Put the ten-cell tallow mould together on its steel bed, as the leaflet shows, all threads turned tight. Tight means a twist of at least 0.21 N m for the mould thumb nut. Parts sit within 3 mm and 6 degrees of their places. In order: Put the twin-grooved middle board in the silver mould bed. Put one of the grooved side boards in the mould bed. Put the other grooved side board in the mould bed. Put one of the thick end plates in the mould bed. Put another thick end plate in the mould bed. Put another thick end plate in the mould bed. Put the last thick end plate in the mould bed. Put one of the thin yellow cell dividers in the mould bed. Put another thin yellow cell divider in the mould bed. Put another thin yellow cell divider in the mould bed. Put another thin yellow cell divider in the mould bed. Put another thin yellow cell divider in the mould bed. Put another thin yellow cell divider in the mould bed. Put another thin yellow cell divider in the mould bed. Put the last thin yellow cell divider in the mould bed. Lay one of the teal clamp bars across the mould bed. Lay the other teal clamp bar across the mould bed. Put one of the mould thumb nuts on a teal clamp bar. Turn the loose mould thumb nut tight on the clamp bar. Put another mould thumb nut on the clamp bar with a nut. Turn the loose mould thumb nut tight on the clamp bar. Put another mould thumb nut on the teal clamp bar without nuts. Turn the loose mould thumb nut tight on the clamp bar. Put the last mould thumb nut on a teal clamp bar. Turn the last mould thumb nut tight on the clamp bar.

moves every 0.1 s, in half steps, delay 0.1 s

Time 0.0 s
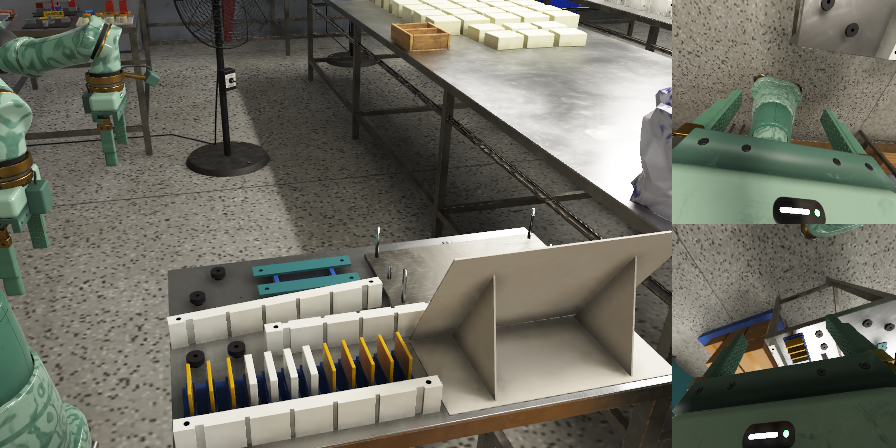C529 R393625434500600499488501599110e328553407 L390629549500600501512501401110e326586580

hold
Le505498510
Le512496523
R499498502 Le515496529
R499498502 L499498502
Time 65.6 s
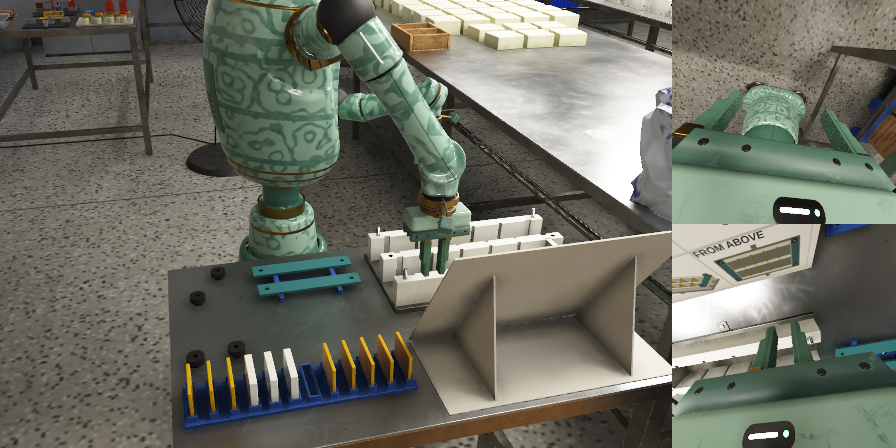C529 R540669498501600499403500477020e500554507 L562689664500600501524501403110e498649693

R397498423
R400498420e433510496
R400500420
R400500420
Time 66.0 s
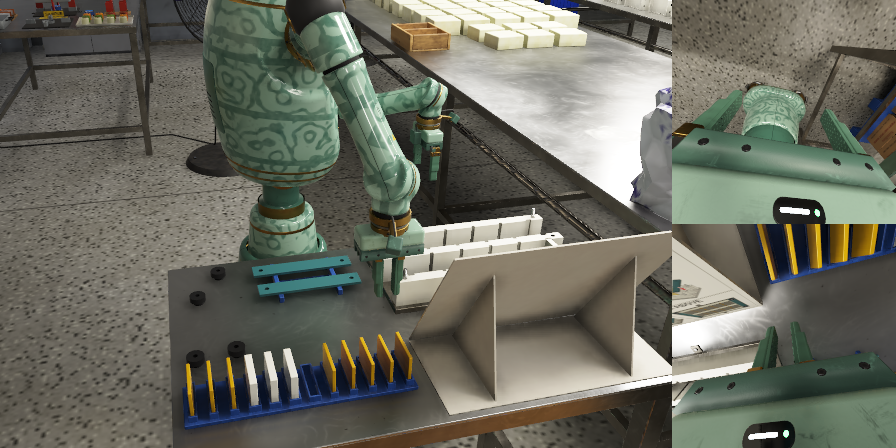C529 R518668481501600499403500477020e487553507 L562689664499600501524501403110e498649693

R401498419
R403498420
R407498424
R415500430e462546499
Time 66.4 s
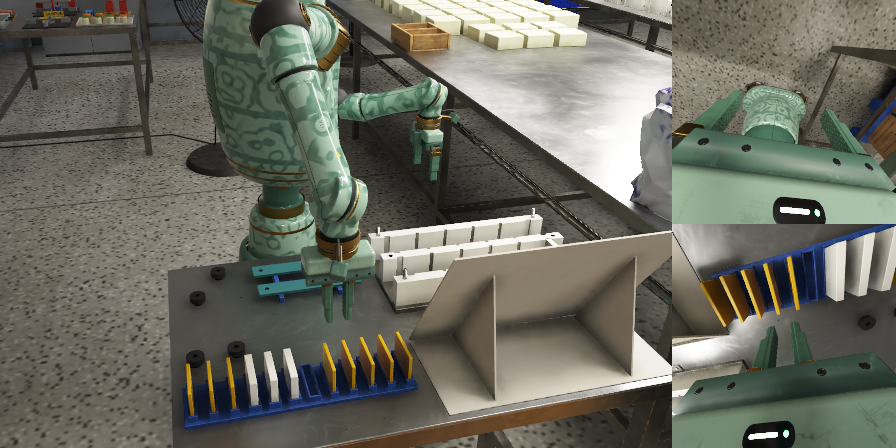C529 R496669463501600499403500477020e474559506 L562689664500600501524501403110e498649693

R432510445
R451520459
R474526475
R492528491
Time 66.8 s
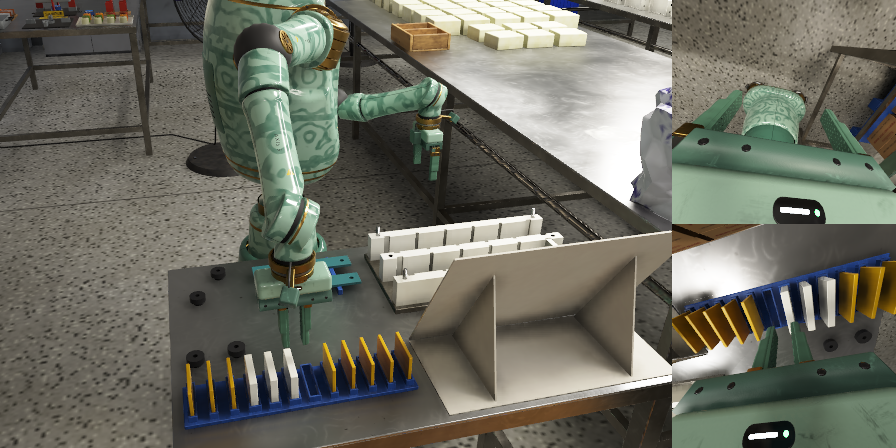C529 R480671450501600499403501477020e469570505 L562688664500600501524501403110e498649693

R498516499
R500504500
R500500500500500500500
hold
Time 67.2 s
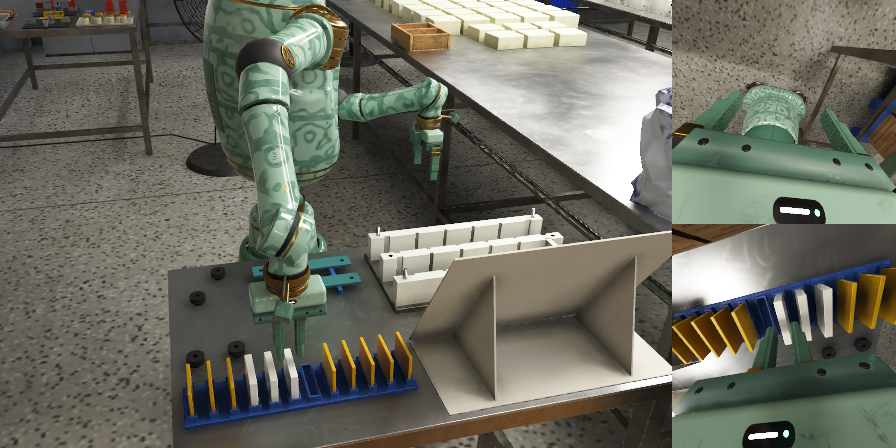C529 R479675449500600499403500477020e469574505 L562688664500600501524501403110e498649693

hold
R500498500
hold
hold
R500512500
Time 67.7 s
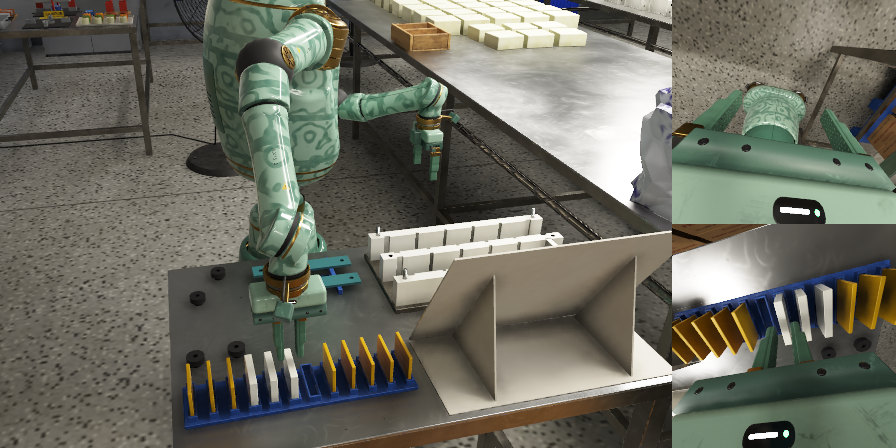C529 R479675449500600499403500477020e469575505 L562688664500600501524501403110e498649693

R500526500
R500534500
R500534500e501534498
R500528500e490536502
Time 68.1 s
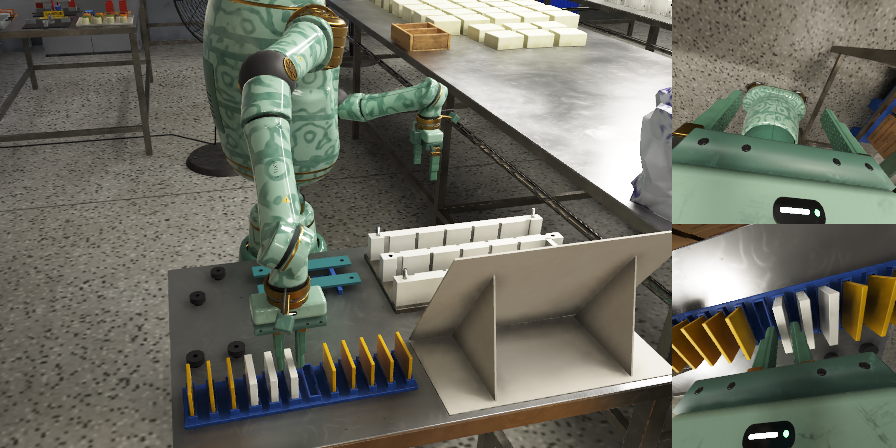C529 R479681449501600500403500477020e470579504 L562688664500600501524501403110e498649693

R498520499e485532505
R498510499
R500502500500500500480
hold
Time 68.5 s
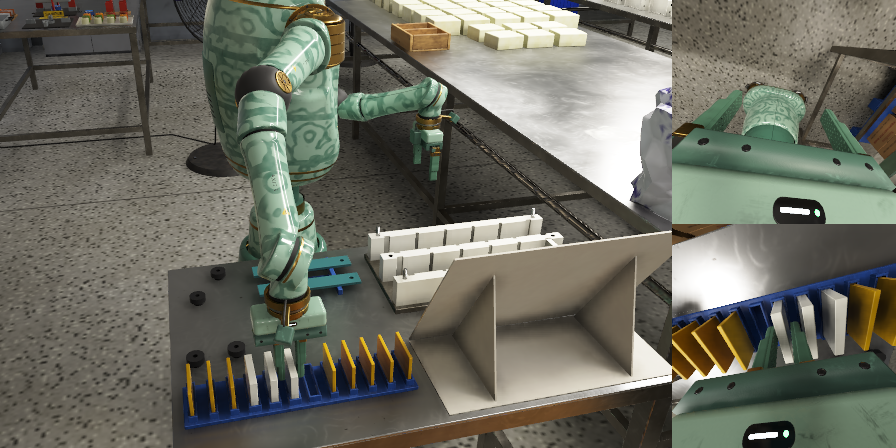C529 R479685449500600499403500477020e468585505 L562688664500600501524501403110e498649693

hold
hold
R500496500
R502476501e487484502
R499450502e478460507
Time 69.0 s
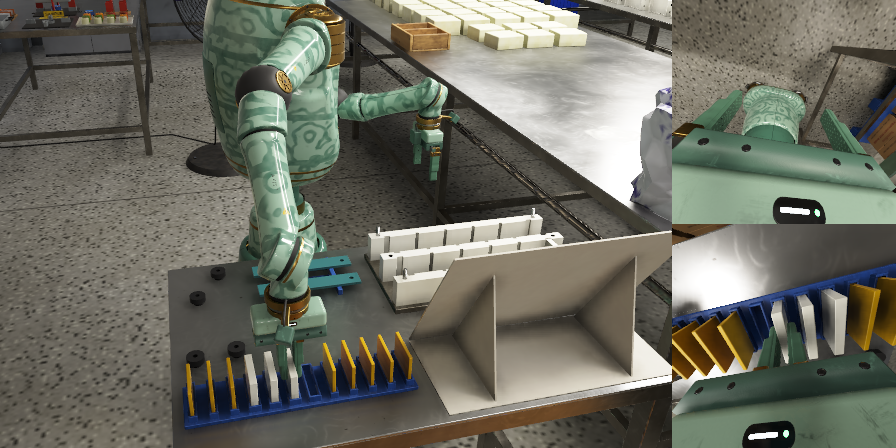C529 R479685449500600500403500477011e468585505 L562688664500600501524501403110e498649693

R497430503e480446504
R502418504e486434507
R517422514e489432509
R535436530e498430512
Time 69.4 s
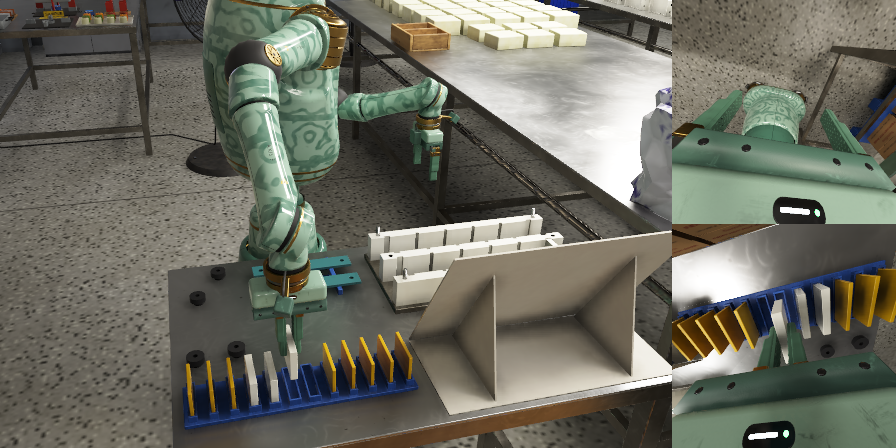C529 R479671449500600499403500477011e464573507 L562688664500600501524501403110e498649693

R558464552
R578488569
R589498578
R593500582
